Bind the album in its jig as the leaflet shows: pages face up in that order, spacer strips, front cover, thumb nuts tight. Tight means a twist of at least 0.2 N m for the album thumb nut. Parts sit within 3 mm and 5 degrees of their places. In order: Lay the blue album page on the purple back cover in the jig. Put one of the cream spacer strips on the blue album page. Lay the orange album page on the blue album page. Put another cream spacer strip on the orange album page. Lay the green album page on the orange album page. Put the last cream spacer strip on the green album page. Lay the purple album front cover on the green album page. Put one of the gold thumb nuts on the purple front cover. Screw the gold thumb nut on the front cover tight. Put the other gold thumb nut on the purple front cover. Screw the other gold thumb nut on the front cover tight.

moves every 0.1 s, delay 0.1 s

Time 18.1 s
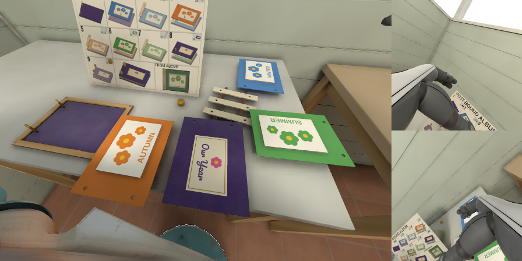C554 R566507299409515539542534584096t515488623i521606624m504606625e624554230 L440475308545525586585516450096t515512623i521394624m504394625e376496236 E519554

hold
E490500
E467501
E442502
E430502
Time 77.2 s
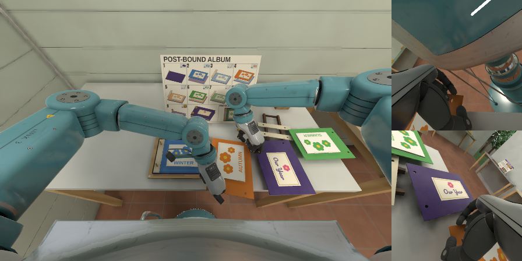C554 R551617314500600500554500416017t518523607i518567608m506544568e589543301 L509617276500600500447500585016t517476607i517433608m506456567e430557304 E500554

R491498492500519500500 L472498523500518500500
R490499491500518500500 L473500524500518501500
R489500491500518501500 L474500524500518501500
R488500490500518501500 L475500524501518500500
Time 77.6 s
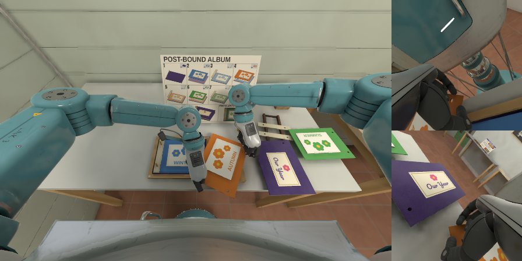C554 R547617310501600500526500403017t518523607i518567608m506544568e592545299 L496617286500600500474500596016t517476607i517433608m506456567e425555303 E500554

R486500490500518500500e504500498 L477500524501518500500
R485500490499519500500e504500498 L478500525500518500500
R484500490499519501500e505501497 L479500526500518500500
R483500489500518501500 L480500525500518501500
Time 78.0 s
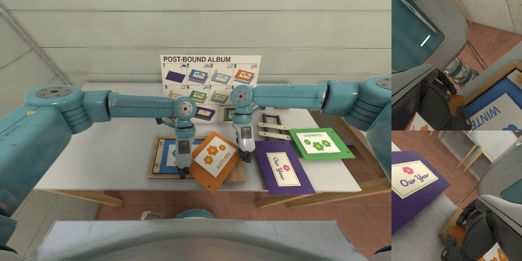C554 R542617307501600500503500400017t518523607i518566608m506544568e593545298 L487617295501600499496501600016t517476607i517433608m506456567e424554303 E500554

R482499489500518501500 L482500525501519501500
R481500489500518501500 L483500525501519500500
R479500490500519500500 L484500525500518500500
R478500490500519500500 L485500524500518501500e509492503
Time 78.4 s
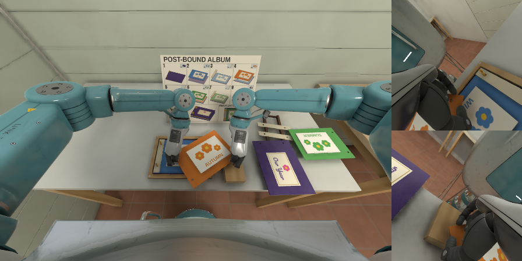C554 R535617303501600500477500403017t518523607i518566608m506544568e596547297 L479617306501600500523500597016t517476607i517433608m506456567e425552304 E500554

R477499490500518501500 L486500524501518500500e509491503
R476499490500518501500 L487500524501518500500
R474500490500519501500 L488500524501519500500
R474500491500518501500e497500502 L490500523501519500500
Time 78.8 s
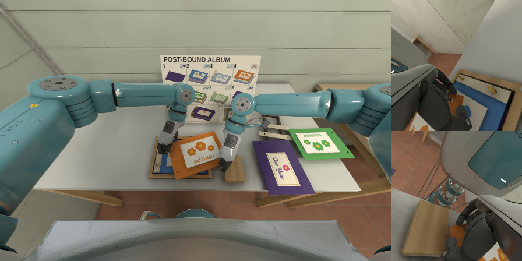C554 R526617298501600500452500412017t518523607i518566608m506544568e596548297 L473617316500600500547500588016t517476607i517433608m506456567e428550305 E500554

R475500493500517501500 L492500521500517500500
R476499494500515501500 L493500518500515501500
R480499495500512501500 L495500514501512500500
R486500497500509501500t497502498 L498500510501509500500
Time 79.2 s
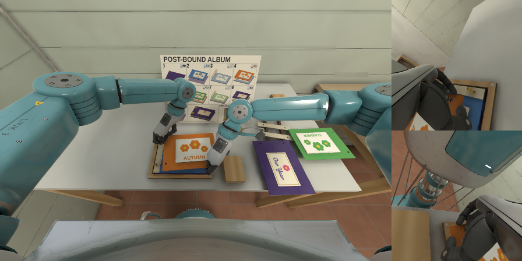C554 R516617295501600500433500426017t518523607i518566608m506544568e595548297 L468617324500600499567500575016t517476607i517433608m506456567e432548306 E500554

R492500499 L500500505500505500500
R497500500500502500500
R498499501
hold
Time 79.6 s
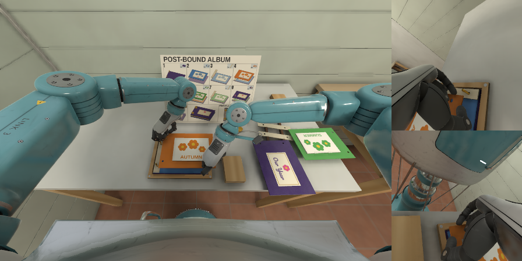C554 R514617294500600500428500430017t518523607i518566608m506544568e594548297 L468617326500600499571500570016t517476606i517433608m506456567e433548306 E500554

R497500502 L500501499
R489503501 L492504499
R480505501501501499500 L483507499501501499500
R478508501 L481510500
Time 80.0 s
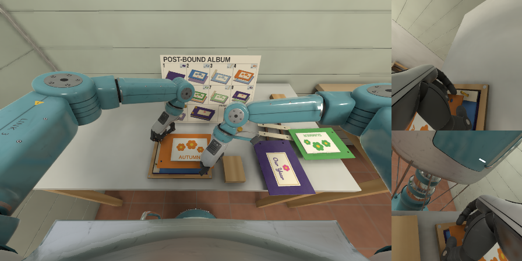C554 R510619294501600500428500431017t518523607i518566608m506544568e590549299 L464619326500600500572500570016t517476606i517433608m506456567e429548306 E500554

R482510501 L486511500
R490507500 L494508499
L499503499
hold
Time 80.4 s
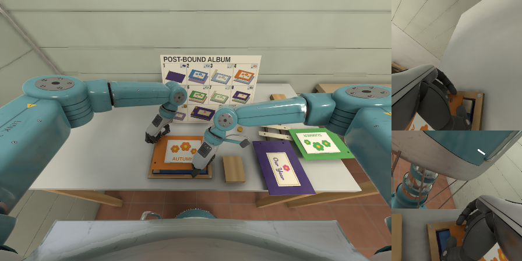C554 R505621293502600500428501431017t518523607i518566608m506544568e586551300 L460622327501600501572499570016t517476606i517433608m506456567e426549305 E500554

hold
R499501502e497496502 L501501499
R499502502e498497502 L501502498e500497500
R498502501 L501502498
R498502501 L501502498
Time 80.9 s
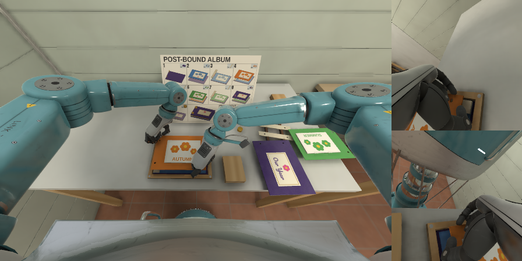C554 R505622294501600500428501431017t518523606i518566608m506544568e586551301 L460622326501600501572499570016t517476606i517433608m506456567e426549305 E500554

R499502501 L502503499
R499503502 L502503499
R499503502 L502504499
R499503501 L502505499
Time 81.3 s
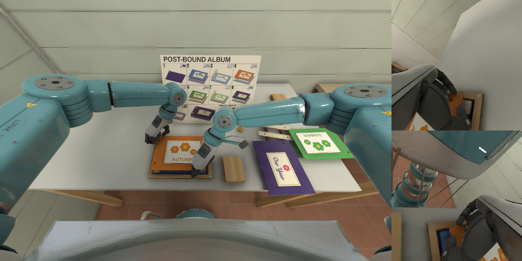C554 R505623294501600500428501431017t518523607i518566608m506544568e586551301 L460622326501600501572499570016t517476606i517433607m506456567e426549305 E500554

hold
hold
hold
R500496503501499498500 L502503499500500498500
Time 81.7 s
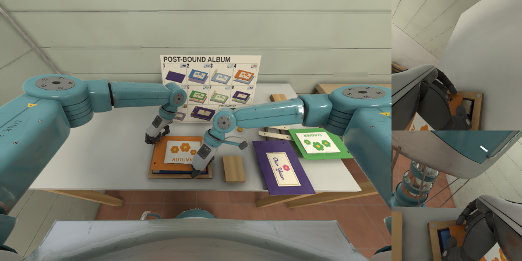C554 R505624293501600500428501431017t517523607i518566607m506544568e586552301 L460623327501600501572499570016t517476606i517433607m506456567e426549305 E500554

R501494503501499497500 L503503499500500496500
R500495503
hold
R499500502 L502504499
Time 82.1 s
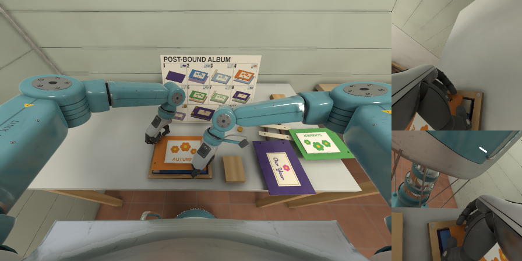C554 R506622294504600501428503430017t517523606i518566607m506544568e585550301 L460623327504600501572497570016t517476606i517433607m506456567e425549305 E500554

R498500501 L502504498
R499500500
L503504497
R501500501 L504504497
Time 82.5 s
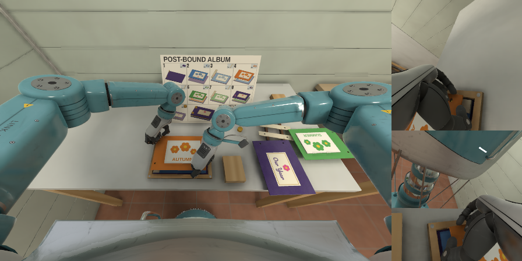C554 R506622293504600501428503430017t517523606i518566607m506544568e585550301 L460623326504600501572497570016t517476606i517433607m506456567e425549305 E500554

R501500502 L504504498
R501500503 L504504499
L503502500
R498499503 L501501500
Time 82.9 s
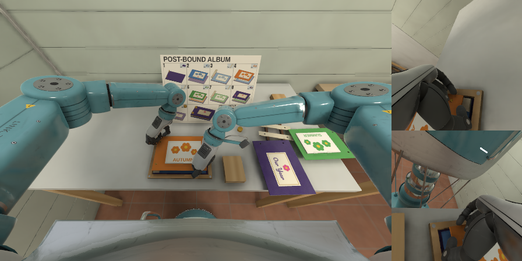C554 R506622294504600501428503430017t517523606i518566608m506544568e585550301 L460624326504600501572497570016t518476606i517433607m506456567e426550305 E500554

R497500503
L500500500
R497500502 L500500499
R497499501 L500500498
